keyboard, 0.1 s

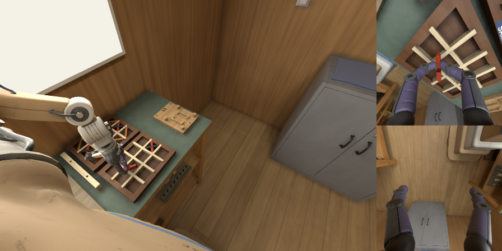R 450 348 -61, 0 100 0, -85 0 52, 126, tips 0 -74 146, 0 74 147. L -256 627 322, 12 99 -1, -29 4 96, 3, tips 0 8 145, 0 -11 146. Base. Head 31 49. Camera 692, 0 75 66, 100 0 0

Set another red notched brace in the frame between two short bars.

L> d9 f2 w17 e1 x3
